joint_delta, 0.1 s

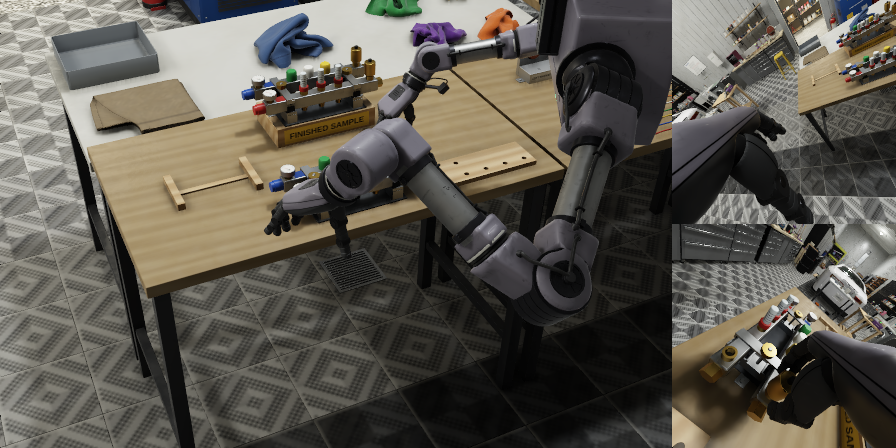R joints -16 50 98 71 -49 -40, 383 -466 108, -1 -2 -100, 81 59 -2, 39, tips 15 19 124, 23 74 126, 5 74 125, -11 40 66, -27 38 59. L joints 23 63 119 80 -86 -3, 480 400 458, 0 0 -100, -82 57 0, 96, tips 15 12 123, 26 -105 124, 5 -106 125, -16 -106 122, -40 -102 103. Torso joints 704. Base. Camera 334 1490 1335, 8 -79 -61, -99 -10 -1

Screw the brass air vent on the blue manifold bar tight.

R616480395626290174487t500508500i499492500m500492500r500500500l500500500 L500500500500500500500t500500500 B500500500
